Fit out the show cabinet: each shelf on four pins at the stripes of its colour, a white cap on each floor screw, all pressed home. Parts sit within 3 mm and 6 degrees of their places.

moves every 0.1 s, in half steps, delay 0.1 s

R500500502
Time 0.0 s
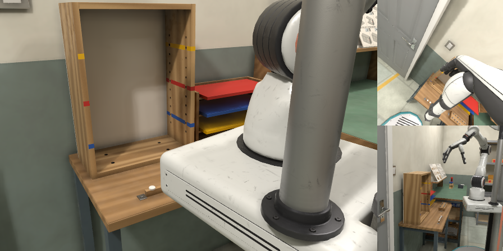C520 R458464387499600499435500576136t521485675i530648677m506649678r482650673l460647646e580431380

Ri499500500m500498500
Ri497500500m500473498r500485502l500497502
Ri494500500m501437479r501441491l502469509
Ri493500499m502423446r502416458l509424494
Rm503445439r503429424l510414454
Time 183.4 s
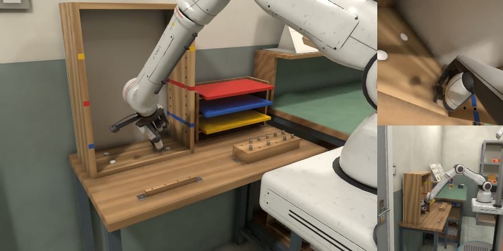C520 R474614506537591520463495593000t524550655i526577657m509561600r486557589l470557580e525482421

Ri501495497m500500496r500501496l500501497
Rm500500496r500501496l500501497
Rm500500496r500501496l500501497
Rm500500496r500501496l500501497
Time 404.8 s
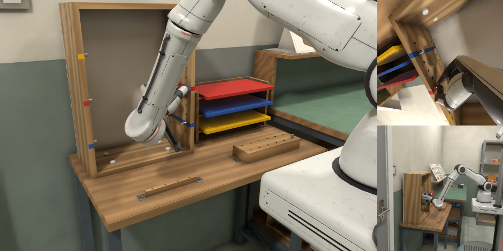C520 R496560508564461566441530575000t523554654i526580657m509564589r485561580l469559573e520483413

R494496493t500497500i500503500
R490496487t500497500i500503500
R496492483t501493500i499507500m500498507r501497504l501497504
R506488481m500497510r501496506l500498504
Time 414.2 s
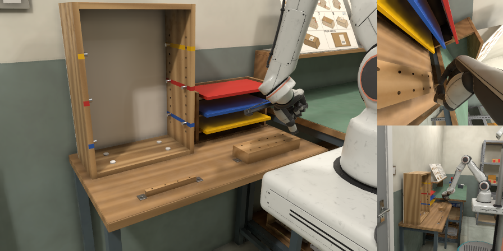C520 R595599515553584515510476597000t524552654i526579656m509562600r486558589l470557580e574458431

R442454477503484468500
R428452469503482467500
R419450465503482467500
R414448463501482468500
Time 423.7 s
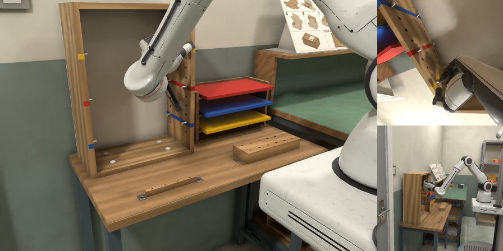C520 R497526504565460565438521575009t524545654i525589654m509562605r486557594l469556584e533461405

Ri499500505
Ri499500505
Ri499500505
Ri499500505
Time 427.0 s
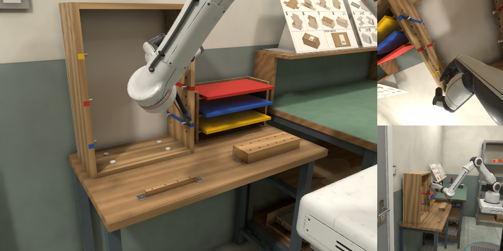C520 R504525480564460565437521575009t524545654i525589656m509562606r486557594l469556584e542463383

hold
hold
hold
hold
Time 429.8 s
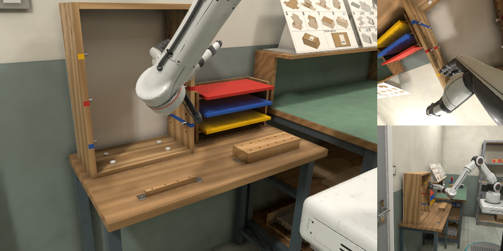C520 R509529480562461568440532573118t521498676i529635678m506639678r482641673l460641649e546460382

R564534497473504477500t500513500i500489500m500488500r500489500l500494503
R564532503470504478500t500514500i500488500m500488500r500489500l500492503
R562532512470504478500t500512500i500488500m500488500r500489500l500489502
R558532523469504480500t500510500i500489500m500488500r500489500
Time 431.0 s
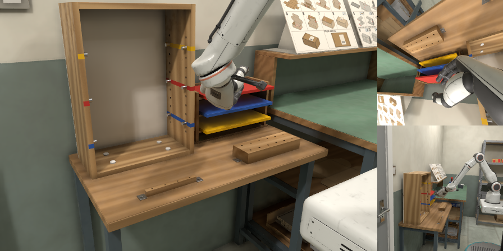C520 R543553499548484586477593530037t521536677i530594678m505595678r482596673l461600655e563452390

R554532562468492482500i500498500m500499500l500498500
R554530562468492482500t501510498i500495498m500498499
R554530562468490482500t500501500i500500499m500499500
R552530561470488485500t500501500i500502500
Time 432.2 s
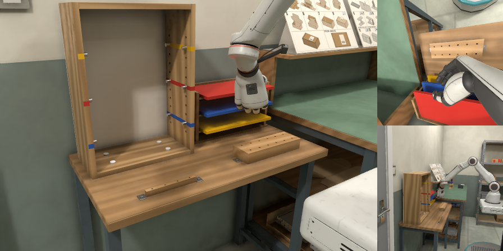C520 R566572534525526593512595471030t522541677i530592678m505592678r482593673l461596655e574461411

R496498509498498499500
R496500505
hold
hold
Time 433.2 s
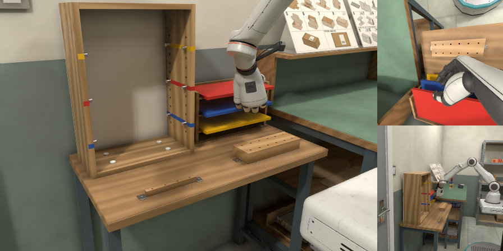C520 R564572537523528593514594468030t522541677i530592678m505592678r482593673l461596655e574463413

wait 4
R508496497
R512492497
R506492502
R496498509
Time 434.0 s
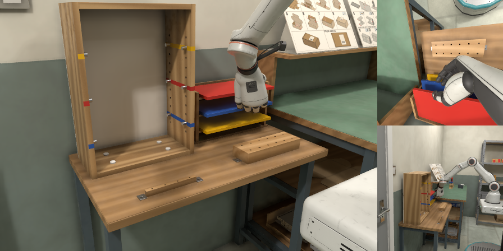C520 R566571537523528593514594469030t522541677i530592678m505592678r482593673l461596655e575462412

R490502513
R488498517
R490498518
R490500518
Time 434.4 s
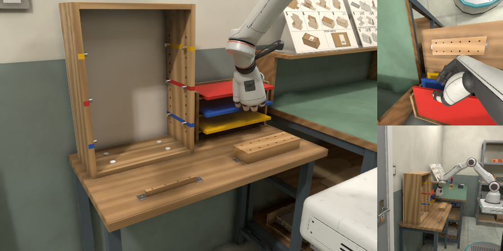C520 R564571540523528593514594468030t522541677i530592678m505592678r482593673l461596655e574464414

R489500521
R486498522
R485500524
R485498526
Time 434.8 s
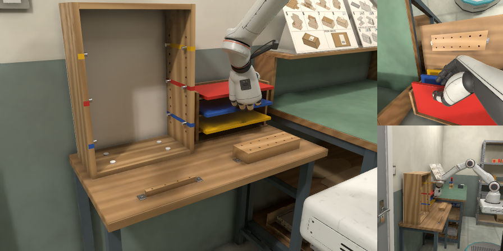C520 R562572544523528593514594468030t522541677i530592678m505592678r482593673l461596655e572468417

R491498516502502501500
hold
R501498498
Rt500503500i500498500m500497500r500496500l500497500
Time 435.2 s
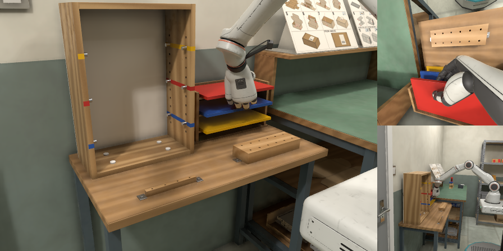C520 R559572548524528593513594469030t522541677i530592678m505592678r482593673l461596655e571471419

Rt500505500i500496500m500495500r500494500l500495500
Rt500505500i500496500m500495500r500494500l500495500
Rt500505500i500495500m500495500r500494500l500494500
Rt500504500i500495500m500495500r500494500l500495500
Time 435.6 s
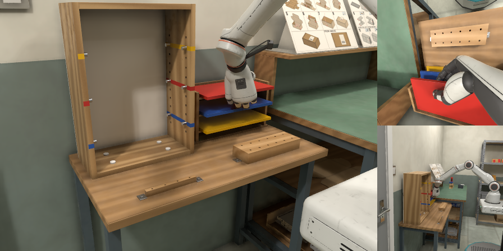C520 R559572548524528593513594469022t522545677i530589678m505587678r482588673l461591655e571471419

Rt499504500i500495500m500495500r500494500l500494500
Rt499504500i500499500m500495500r500494499l500494500
Rt500505500i500501500m500495500r500494499l500494500
Rt500505500m500495500r500494500l500494500
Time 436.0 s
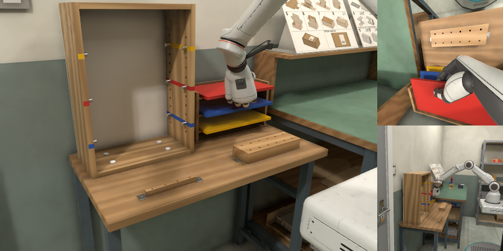C520 R559572548524528593513594469012t521550677i530585678m505581678r482580673l461584655e571471419

Rt501507498i500495499m500498499r500498500l500498500
Rt502522491i499486495m501494496r501497499
Rt504537483i499479492m501489494r500499499
R502498496502500501500t505541480i499477491m501488494r501496498
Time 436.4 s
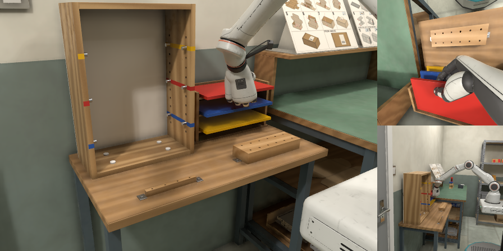C520 R559572549523528593513594469007t522553676i530584678m506580678r482576673l460580655e571471419

R502496494509500504500m501488494r501494498l501499500
R504494495518500508500i498477491m501487494
R506492492524498510500t504539482r501494497
R508490486526498511500i498479492r501493497
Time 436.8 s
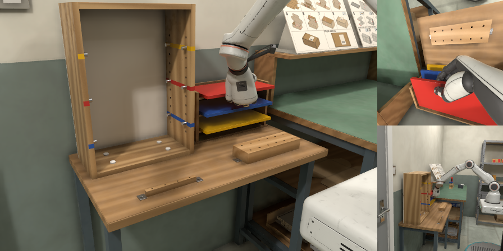C520 R559571548523519595510597478006t521554676i530582677m506579678r482577673l461579655e571470418

R509490480524498510500
R510492476519496511500t506541481i499482493l500499499
R514490471513496510500
R521488466508498506500
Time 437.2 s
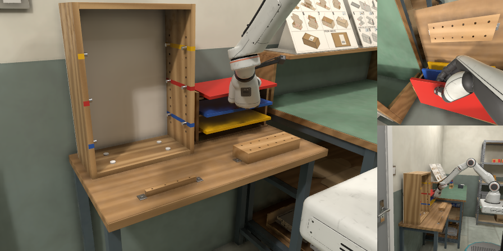C520 R561569544520505598504600494006t521554676i530581677m506579678r482578673l461579655e573465415

R524490460505500504500
R527492457
R528492455
R529492452
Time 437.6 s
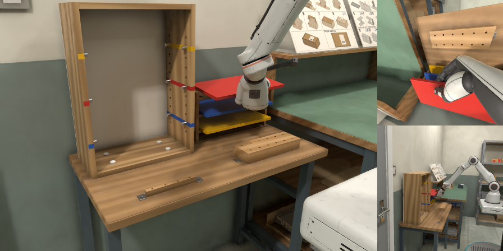C520 R566568536519503598502600496006t521554676i530581677m506579678r482578673l461579655e576459410

R531494448
R533494449
R534494445
R536494441
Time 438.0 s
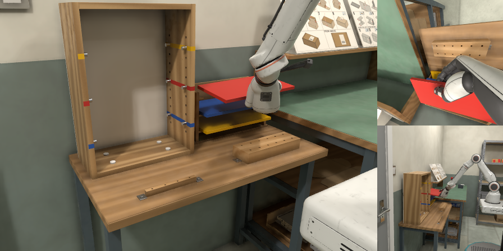C520 R573567524519503598502600496006t521553676i530581677m506579678r482578673l461579655e580454404

R538490436
R537486429r501491496l501499500
R515482415500504500500
R484480406498508499500
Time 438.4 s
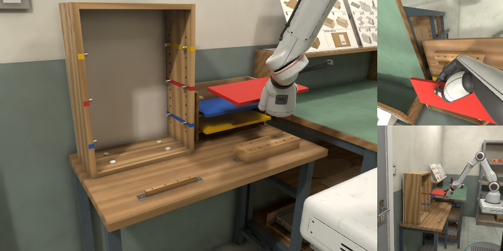C520 R581566509519504598503600496006t521553676i530581677m506579678r482578673l461579655e584447395

R453480412497506501500
R435482418
R425484426500502504500
R418484432501502507500
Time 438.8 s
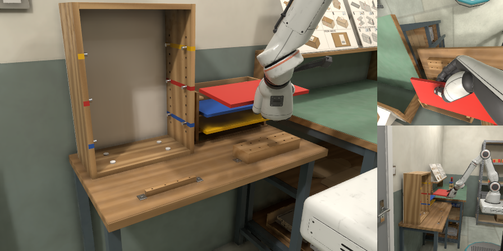C520 R570562490522506597503600493005t521553676i530581677m506579678r482577673l462578655e583442382

R414482437501500507500
R413482439499500506500
R410480440501500507500
R409478439501498509500
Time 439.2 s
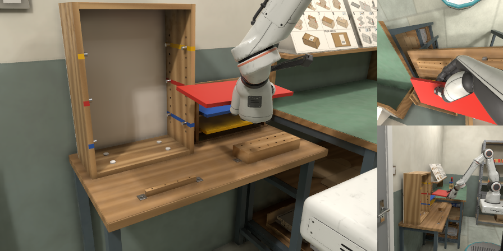C520 R552559476522508597499600492005t521553676i530581677m506579678r482577673l462578655e580441375

R410478440499498508500
R410478440499498508500t507541480i498483493r501491496l500499500
R412480441499498508500
R410478442499498508500
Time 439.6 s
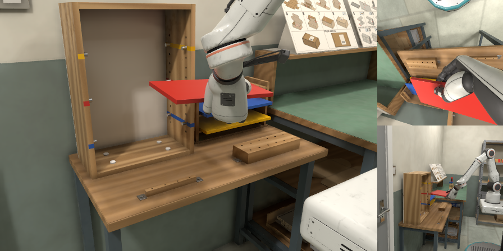C520 R533555463521510597495599491005t521554676i530581677m506579678r482577673l462578655e577441369

R410476442499498508500
R409474444498498510500
R413476450498498510500
R417478460498498510500
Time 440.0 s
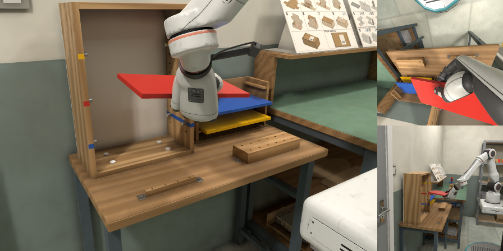C520 R516551452520513597491599489005t521554676i529581677m506579678r482577673l462578655e572441366

R430482481497498507500
R447486501498500506500
R467492510
R485494511
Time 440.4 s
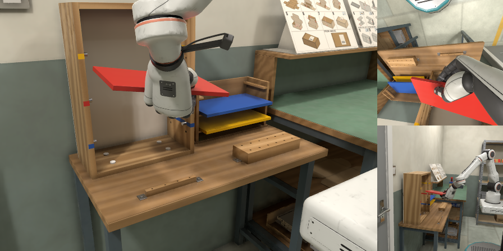C520 R500548447519516597487598486005t521554676i529582677m506579678r482577672l462578655e566443365

R495496507
R498496504
R499498502500498504500
hold
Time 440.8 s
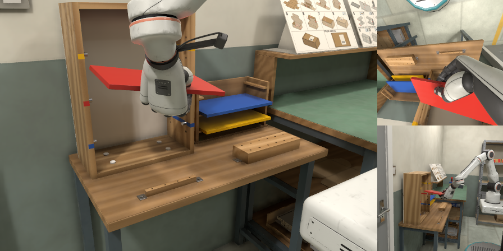C520 R498548449519516597487598486005t521554676i529582677m506579678r482577672l462578655e565444366

R503496499
Rt507540481i500483494m500488494r502491495
hold
hold
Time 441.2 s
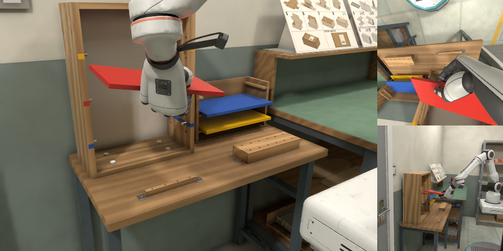C520 R498548449518516597486598486005t521554676i530582677m506579677r482577672l462578655e565444366

R504496500r501492496
hold
hold
hold
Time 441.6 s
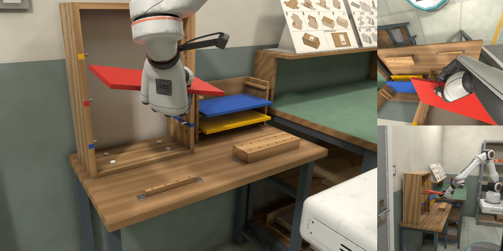C520 R498548449518516597486598486005t522554676i531582677m506579677r483577672l462578655e565444366

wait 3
R503498503496502498500
R502498505491502496500
R501498507489502495500
R499498508491500496500
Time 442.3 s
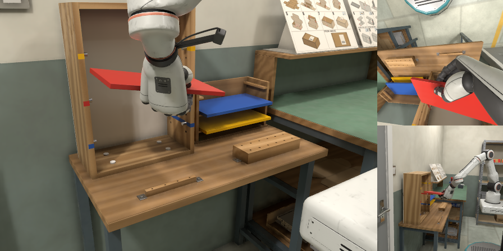C520 R498548450519521596489598481005t521554676i531582677m506579677r483577672l462578655e565444367

R494498513494500499500
R492496518
R486496527
R482498532502500501500
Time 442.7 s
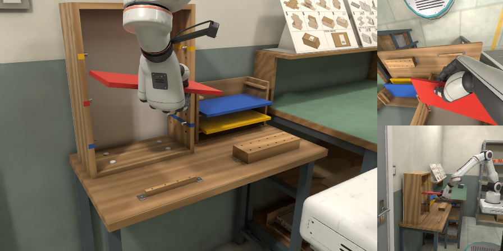C520 R496549453520524595491597477005t522554676i531582677m506579677r483577672l462578655e563446369

R476500540503500499500
R470504550505500498500
R465510561508500492500
R461514566509498489500
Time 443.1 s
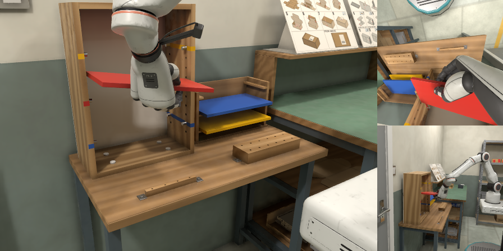C520 R490550463521522595494598479005t521554676i531582677m506579677r483577672l462578655e556450374

R458516571512498488500
R459514570512498488500
R461512566508498491500
R462510562506498496500
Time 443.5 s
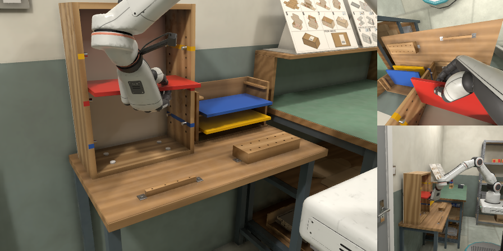C520 R482553477523514596504599484005t521554676i531581677m506579677r483577672l462578655e543463382

R472506551504498500500
R476500540504498502500
R485498526
R490502518
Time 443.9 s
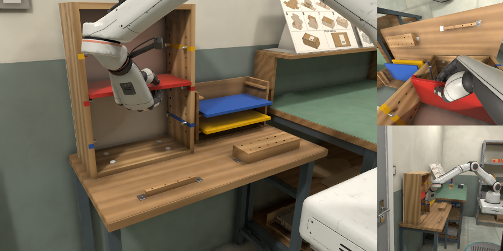C520 R474555489524511596508599487005t521554676i531582677m506579677r483577672l462578655e535474388

R497504507
R499504502
R501502498
R503502499
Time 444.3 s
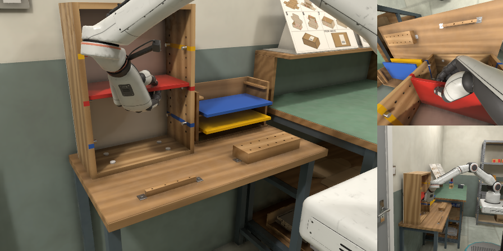C520 R473557491523511597507599487005t521554676i531581677m506579677r483577672l462578655e534477390

hold
hold
R503500499500500500500t503521493i499492498m500494498r500496498
Rt500501500i500499500m500499500r500499500
Rt500499500i500501500m500501500r500501500l500501500
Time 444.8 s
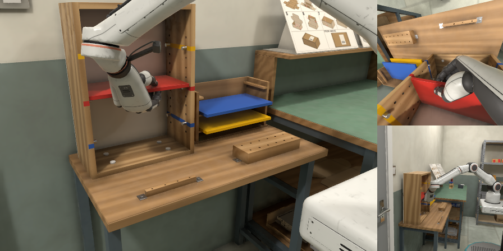C520 R473557491523511597508599487006t521553676i531582677m506579677r483577672l462578655e534477390

Rt500499500i500502500m500502500r500502500l500502500
Rt500500499i500503500m500503500r500503500l500503500
Rt500499499i500503500m500503500r500503500l500504500
Rt500491499i500509500m500508500r500511500l499513500
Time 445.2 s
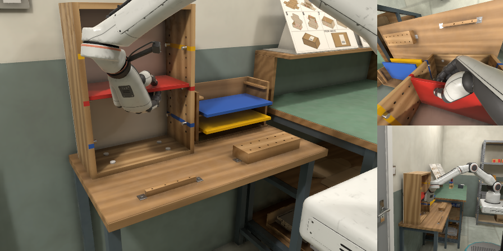C520 R473557491523511597508599487011t521550677i531584678m505581677r482579672l462579655e534477390

Rt500488500i500509500m500509500r500512501l499514500
Rt500491500i499506500m500508500r500510501l500511500
Rt500497500i499501500l500505500
Rt500501500
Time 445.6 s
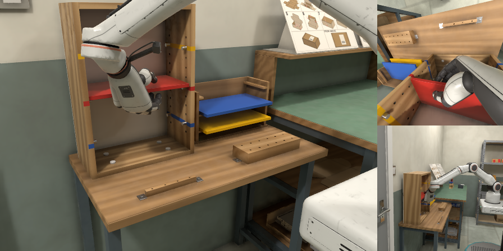C520 R473558491523511597508599487031t521540676i530593678m505591677r482591672l461594655e534477390

R506498496t500501501
R510498487
R517496477
R525496463
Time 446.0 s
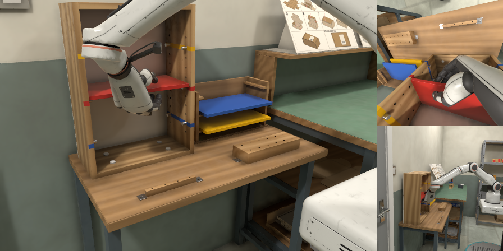C520 R474558490523511597508599487031t521540677i530592678m505592677r482592673l461595655e534476389

R532498451
R534498447
R532498451
R539502460496502498500
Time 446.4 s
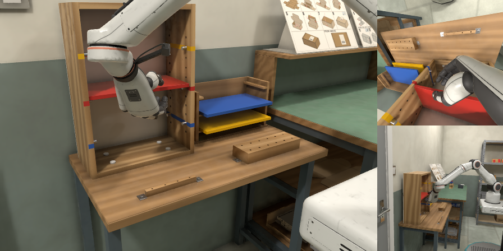C520 R480558480523511597507599488030t521540677i530592678m505592677r482592673l461595655e538468384

R555506469494504499500
R570512493492504499500
R583520525491504496500
R586526548491504496500
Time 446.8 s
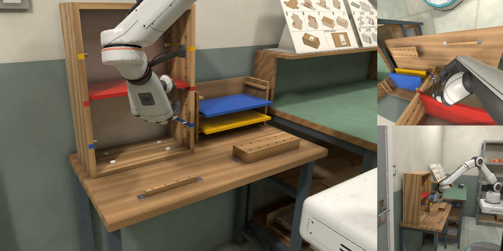C520 R491560474524514596508598484030t521540677i530592678m505592677r482592673l461595655e544461382

R583528555491504496500
R581526554493504497500
R580524556494504498500
R580524556494502498500
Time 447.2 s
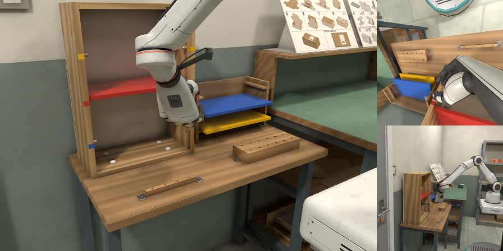C520 R509566486527519595511597478030t521540677i530592678m505592677r482592673l461595655e550459388

R580524558494502498500
R582526557494502498500
R580526556494500498500
R579524555494500498500
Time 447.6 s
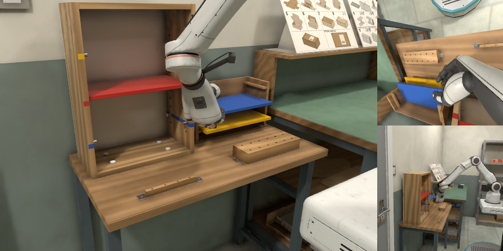C520 R526572499529522593512596474030t521540677i530592678m505592677r482592673l461595655e555460396

R582524557
R581524554496500500500
R581524554496498500500
R580524556496498500500
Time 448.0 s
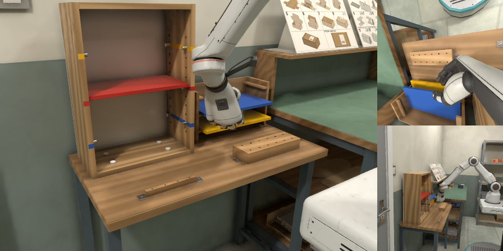C520 R543578511529524593513595471030t521540677i530592678m505592677r482592673l461595655e561462404

R580524556496498500500
R575524558497498501500
R566522559497496501500
R549518554499494502500
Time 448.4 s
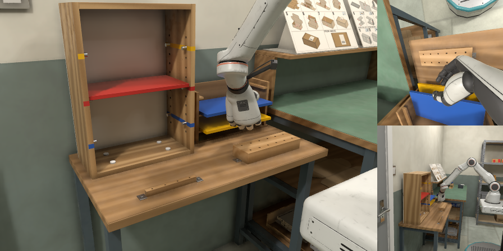C520 R560584524528527592513594469030t521540677i530592678m505592677r482592673l461595655e568465412

R525510548501494503500
R507504535501494503500
R497500523
R494500508
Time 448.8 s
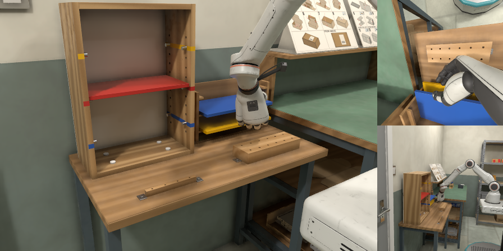C520 R567587534524527593513594469030t521540677i530592678m505592677r482592673l461595655e572469418

R494498504
hold
hold
hold
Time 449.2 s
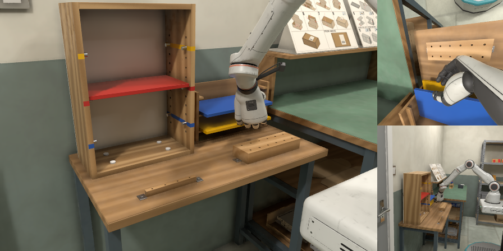C520 R566587537523527593513594469030t521540677i530592678m505592677r482592673l461595655e572470419

hold
hold
R499498497
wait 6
R498498506498500499500
R492500514
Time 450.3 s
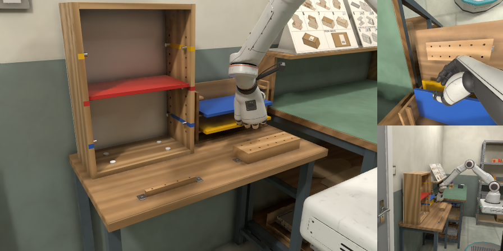C520 R566587537523527593513594469030t521540677i530592678m505592677r482592673l461595655e572470418

R490502518498500499500
R491502516
R491498516
R488498517
